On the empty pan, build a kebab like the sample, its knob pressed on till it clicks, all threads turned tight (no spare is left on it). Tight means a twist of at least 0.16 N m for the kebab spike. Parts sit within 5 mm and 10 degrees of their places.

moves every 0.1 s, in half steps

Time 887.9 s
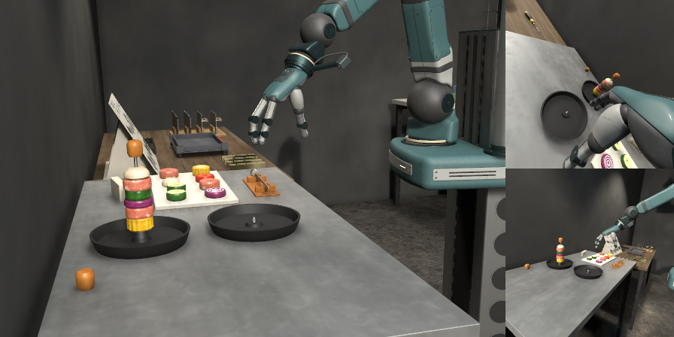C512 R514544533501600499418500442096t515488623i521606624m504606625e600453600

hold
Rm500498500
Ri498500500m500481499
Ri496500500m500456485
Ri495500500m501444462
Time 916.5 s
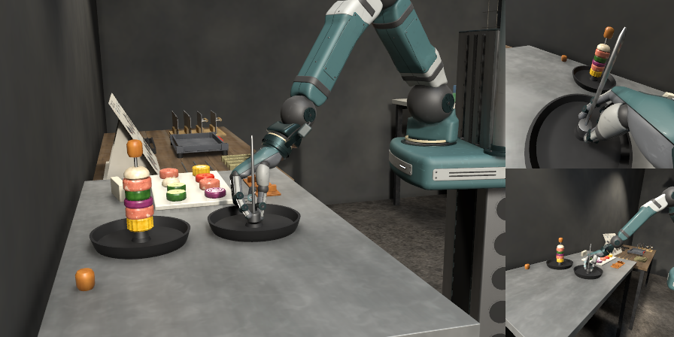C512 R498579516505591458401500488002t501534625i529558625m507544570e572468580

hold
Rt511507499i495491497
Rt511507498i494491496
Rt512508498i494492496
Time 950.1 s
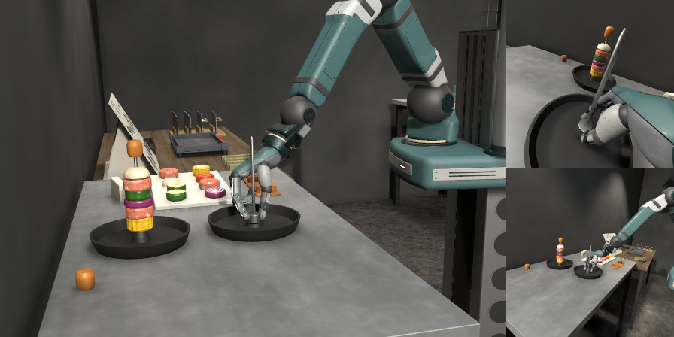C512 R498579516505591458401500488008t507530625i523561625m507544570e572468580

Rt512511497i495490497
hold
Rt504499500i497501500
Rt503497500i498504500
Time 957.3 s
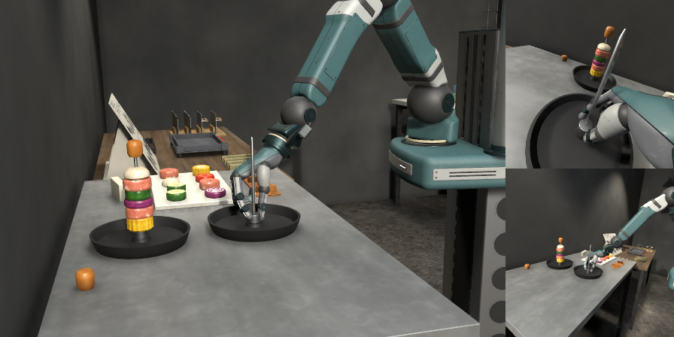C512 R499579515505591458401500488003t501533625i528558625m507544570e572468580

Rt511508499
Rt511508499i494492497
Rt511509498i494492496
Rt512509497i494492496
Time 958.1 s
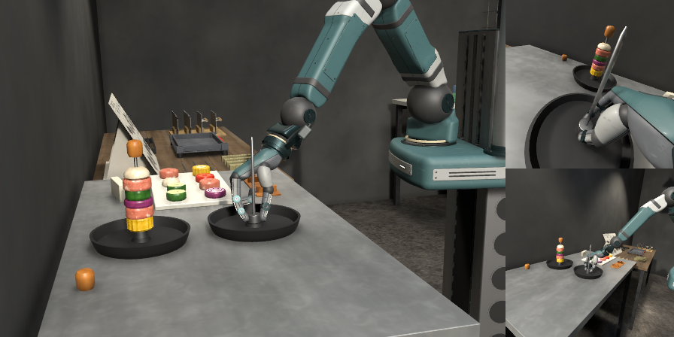C512 R498580515505591458401500488010t512529625i517562625m507544570e572469580

Rt504498500i498502500
Rt502495500i499505500
Rt500495500i500505500
Rt495498500i505503500
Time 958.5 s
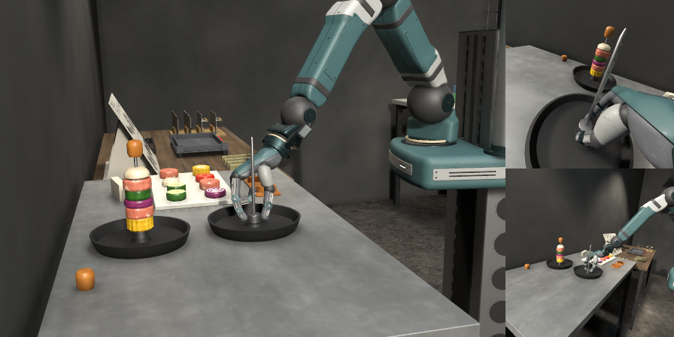C512 R498579515505591458401500488016t515525625i516566625m507544570e572468580

Rt489502500i511499500
Rt486506500i514495500
Rt489508500i511493500
Rt496509499i504492499
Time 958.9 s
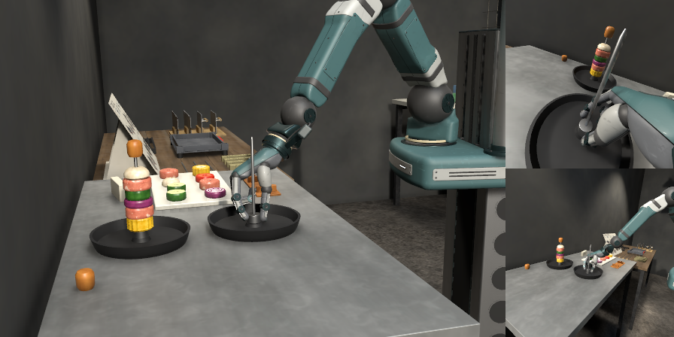C512 R498579515505591458401500488011t501528625i530563626m507544570e572468580

Rt504511499i496489498
Rt509513499i493487497
Rt511509500i494491498
Rt511508499i495492497
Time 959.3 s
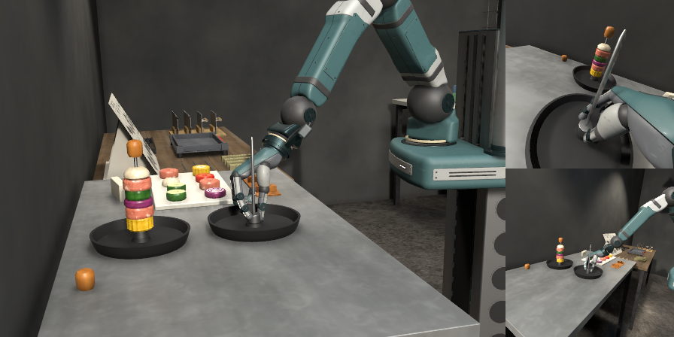C512 R498579515505591458401500488003t501533625i528558626m507544570e572468580

Ri495492497
Rt511508498i494492496
Rt511509497i494492496
Rt512510497i494492496
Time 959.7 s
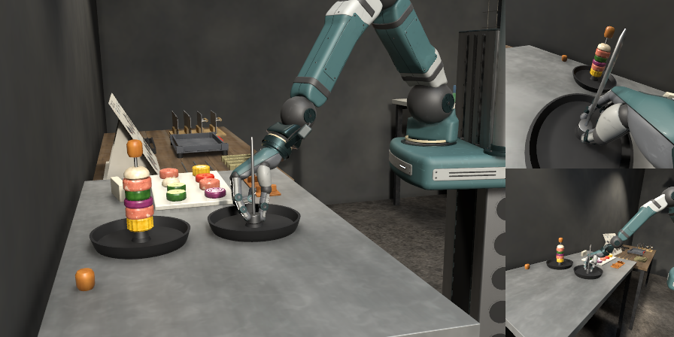C512 R498579515505591458401500488007t506530625i524560626m507544570e572468580

Rt511511497i494491496
Rt511512497
Ri496489497
Rt504499500i497501500
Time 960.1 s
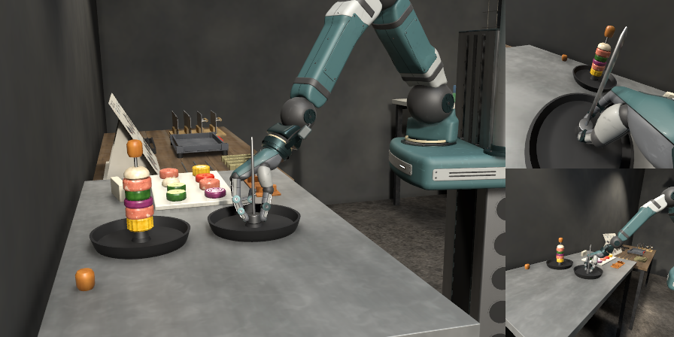C512 R498580515505591458401500488010t513529625i517562625m507544570e572469580

Rt502496499i498504500
Rt502495500i500505500
Rt498497500i504504500
Rt491500500i509501500
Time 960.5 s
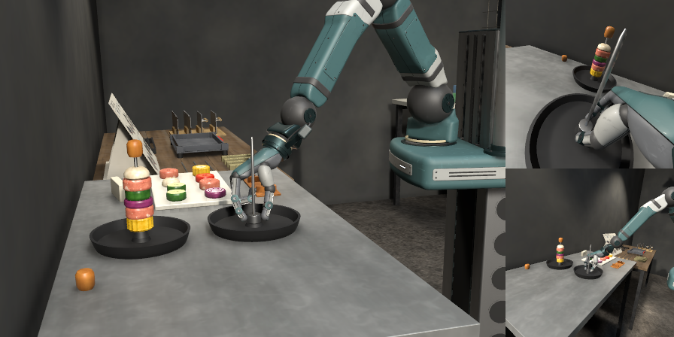C512 R498579515505591458401500488017t515524625i516567625m507544570e572468580

Rt486505500i513496500
Rt486508500i513493500
Rt493508500i507492500
Rt501510499i499490498
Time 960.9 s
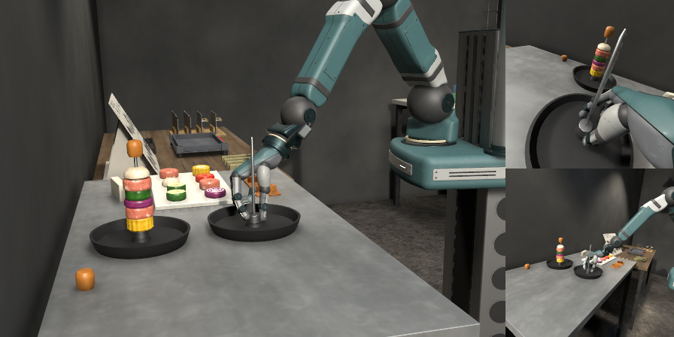C512 R498579515505591458401500488008t499530625i531562626m507544570e572468580

Rt509512499i494488497
Rt510513498i493489496
Rt511508499i495492497
Ri495492497
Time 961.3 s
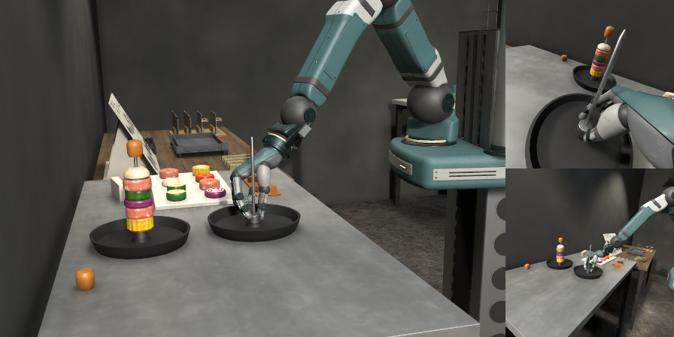C512 R498579515505591458401500488003t502534625i528558625m507544570e572468580

Rt511507499i494492497
Rt512508498
Rt512509497i493492496
Rt513510497i494491496
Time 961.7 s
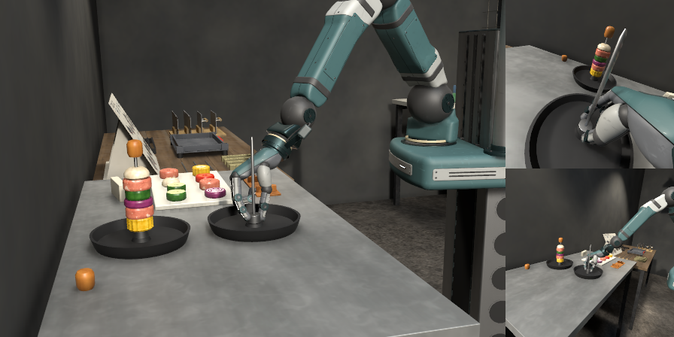C512 R498579515505591458401500488007t506530625i523561626m507544570e572468580

Rt512511497i494491496
Rt511512497
Ri498489497
Rt504498500i498503500
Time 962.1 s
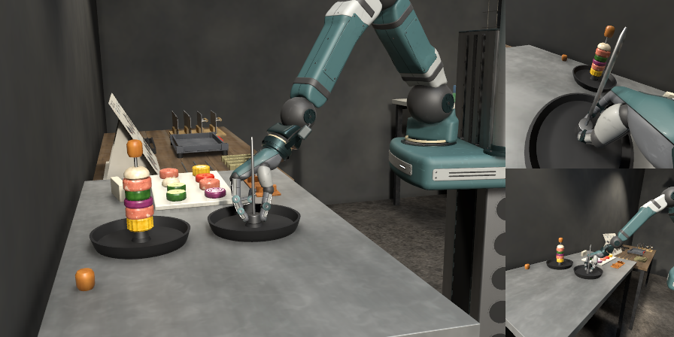C512 R498580515505591458401500488010t513529625i516563625m507544570e572469580

R500498500t502495500i499506500
Rt500495500i501505500
Rt494498500i507502500
Rt488503500i512497500
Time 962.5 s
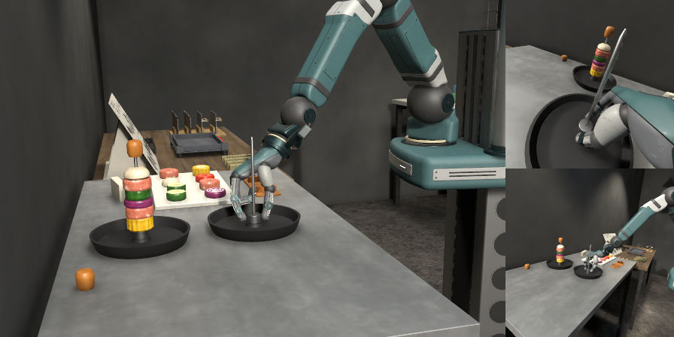C512 R498579515505591458401500488017t513524625i517568625m507544570e572468580

Rt485507500i514494500
Rt490508500i510493500
Rt498509499i502492499
Rt506512499i495489498
